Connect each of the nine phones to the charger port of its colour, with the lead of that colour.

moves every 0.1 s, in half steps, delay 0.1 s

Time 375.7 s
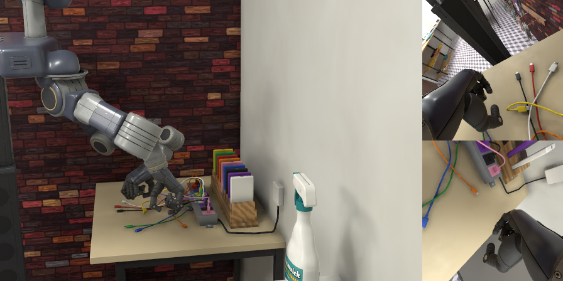C515 R463658641479589459587536533010t518529606i518565608m506543574r490540566l479539560e455581577 L438666691499600500593500538014t517474606i518434607m506456574r490460566l479461559e404626740

hold
L501510516e502496514
L507528537498502499500e501490534
L508542539e502486537
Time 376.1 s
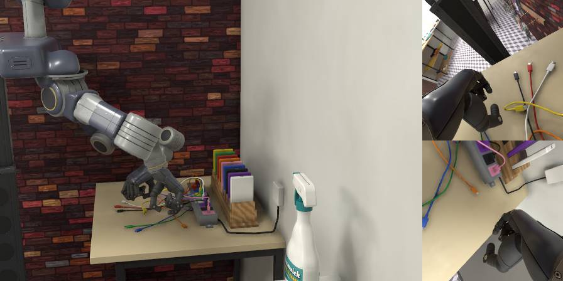C515 R463658641479589460587536533010t518529606i518565608m506543574r490540566l479539560e455581577 L438668693500600500593500537014t517474606i517432608m506457574r490460566l479461559e404626741

L504546529e500492522
L499536515e498498508
L499522506
L497510501
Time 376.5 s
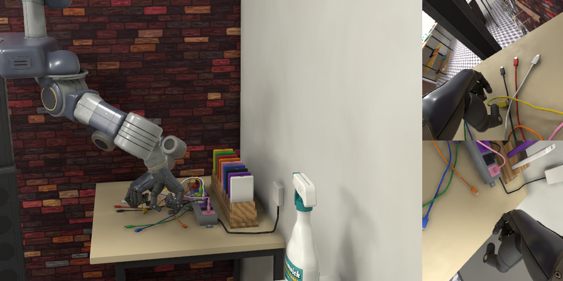C515 R463658641479589459587536533010t518529606i518565608m506543574r490540566l479539560e455581577 L439676698500600499593501537014t517474606i517432608m506457575r490460566l479461559e404624746

hold
L498500499
hold
Lt500499500i500502499
L497498501t501495500i501506499
Li501505500
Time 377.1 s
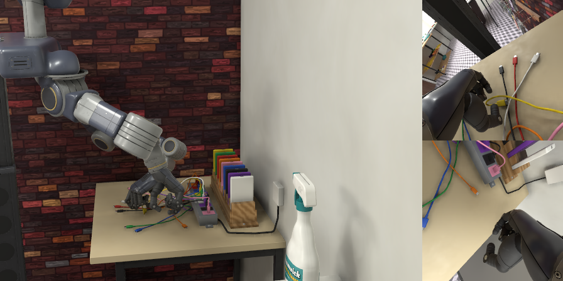C515 R463658641479589459587536533010t518529606i518565608m506543574r490540566l479539560e455581577 L440678698500600500593500537014t517473606i517433608m506457575r490460566l479461559e404624746

L497498501t500496500i500505500
Li501505500
Lt500499500i501505500
Lt500498500i501505500
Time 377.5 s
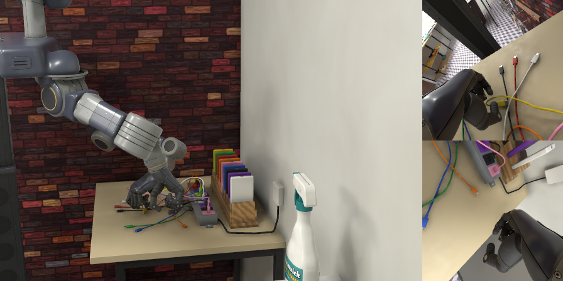C515 R463658641479589459587536533010t518529606i518565608m506543574r490540566l479539560e455581577 L440677698500600500593500537006t518469606i518439608m506457574r490460566l479461559e404624746

Lt500497500i500505500
Lt500496500i500505500
Lt500496500i500505500
Lt500497500i501505499
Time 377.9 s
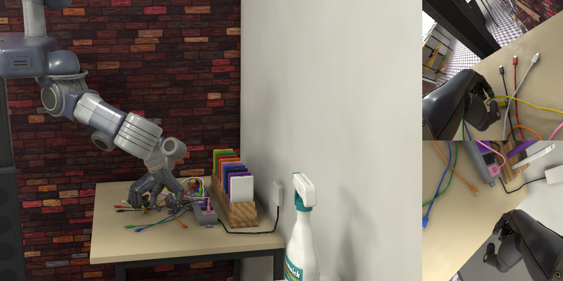C515 R463658641479589459587536533010t518529606i518565608m506543574r490540566l479539560e455581577 L440677698500600500593500537000t518466606i519445608m506457574r490460566l479461559e404624746

Lt500497500i501505499
Lt500497500i501505499
Lt500496500
Lt500495499
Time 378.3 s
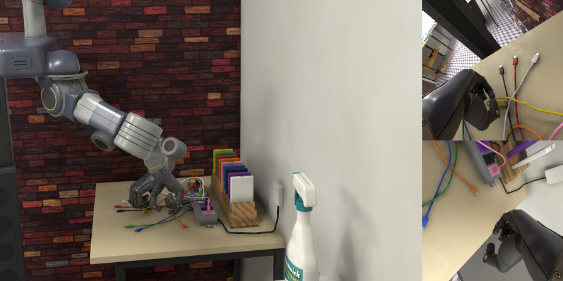C515 R463658641479589459587536533010t518529606i518565608m506543574r490540566l479539560e455581577 L440677698500600500593500537000t518463607i519449609m507457574r490460566l479461559e404624746

Lt500498499i500502498r500500499
Lt500495497i501505496m500500498r500500498l500500499
Lt501492495i502508494m500500497r500500497l501500497
Li502509494m500500497r500500497
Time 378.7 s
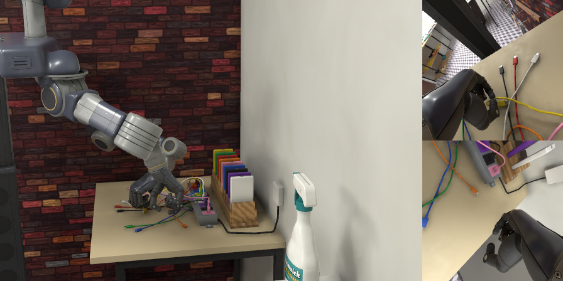C515 R463658641479589459587536533010t518529606i518565608m506543574r490540566l479539560e455581577 L440677698500600500593500537000t518462607i519449609m507456574r490460566l479461559e404624746

Lm500500497r500500497l501499497
Lm500500497r500500497l501499498
Lm500500497r500500497l500500498
Lm500500497r500500497l500500498
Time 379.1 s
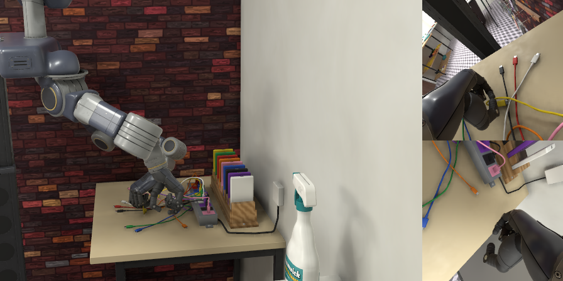C515 R463658641479589459587536533010t518529606i518565608m506543574r490540566l479539560e455581577 L440677698500600500593500537000t518461606i519451607m507456570r490460562l479460555e404624746

Lm500500497l500500498
Lm500500497r500499497l500499498
L498494499m500500497l500499498
L497486496m500500497e506494505
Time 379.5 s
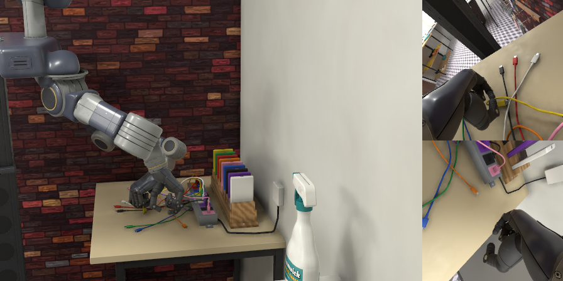C515 R463658641479589459587536533010t518529606i518565608m506543574r490540566l479539560e455581577 L440677698500600500593500537000t518461606i519451607m507456566r490460559l479460553e404624746

L496476489r499499498l500499499e513486511
L494472484m500499498e517482510
L489470477l500499499e519482511
L484470473r500498499e518482509
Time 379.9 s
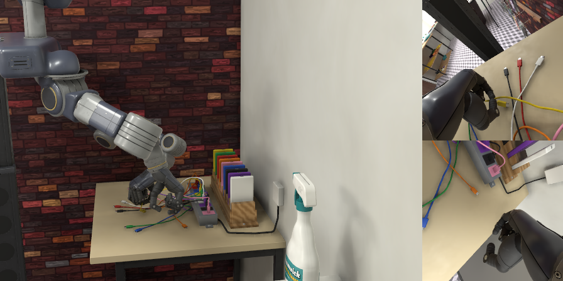C515 R463658641479589459587536533010t518529606i518565608m506543574r490540566l479539560e455581577 L439673696500600500593500537000t518461606i519451607m507456563r490459556l478459551e406622748

L482476473e515484510
L478482476e513484511
L481490484e507490508
hold
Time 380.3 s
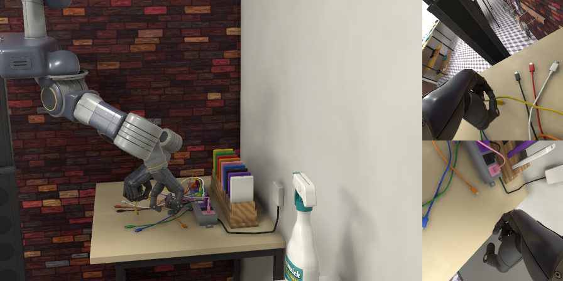C515 R463658641479589459587536533010t518529606i518565608m506543574r490540566l479539560e455581577 L436668690500600500593500537000t518461606i519451607m507455563r490457556l478458551e409619750

L496498500
hold
hold
hold
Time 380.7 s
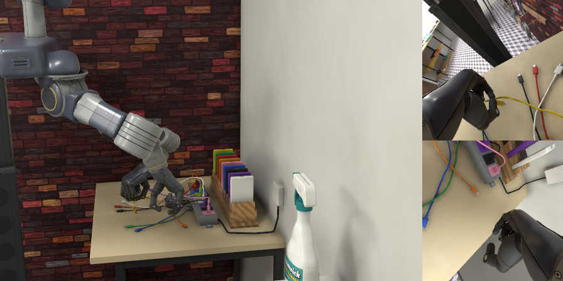C515 R463658641479589459587536533010t518529606i518565608m506543574r490540566l479539560e455581577 L434667689500600500593500537000t518461606i519451607m507455563r490457556l478458550e410618750

L497500501498500499500
L495500497486500493500
L490500493470498488500
L486500493464498487500
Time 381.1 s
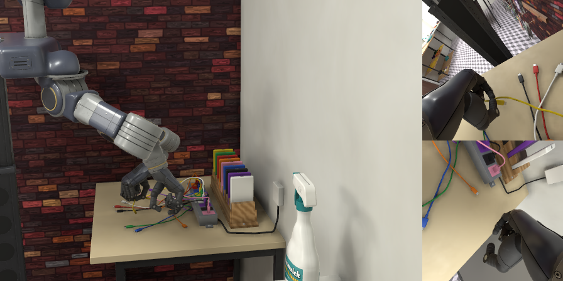C515 R463658641479589459587536533010t518529606i518565608m506543574r490540566l479539560e455581577 L434668689502600495593500537000t518461606i519451607m507455563r490457556l478458550e408619751

L483502494465500485500
L485506495467500486500
L485508495467500486500
L486510498467500486500
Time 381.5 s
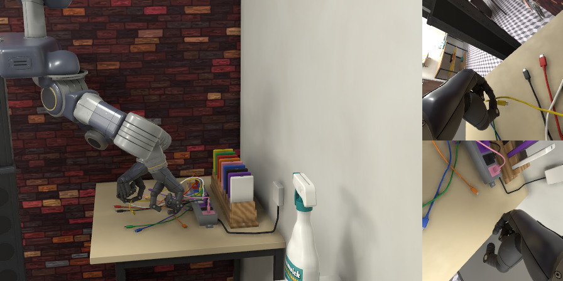C515 R463658641479589459587536533010t518529606i518565608m506543574r490540566l479539560e455581577 L432668686512595470593500538000t518461606i519451607m507455563r490457556l478458550e394626755

L488514501467500486500
L493516505476500491500
L498518508e483502503
L505516513507500503500
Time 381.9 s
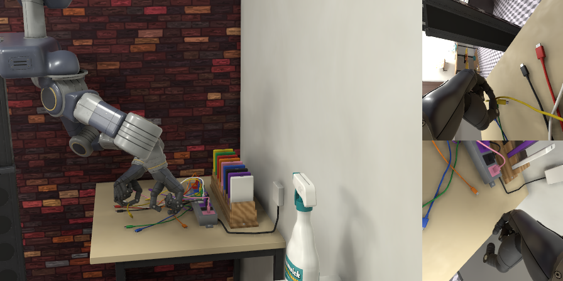C515 R463658641479589459587536533010t518529606i518565608m506543574r490540566l479539560e455581577 L430671685520584449593500538000t518461606i519451607m507455563r490457556l478458550e381632754

L508514520521500508500
L509514522528500511500
L510516520532500513500
L512516521533500514500
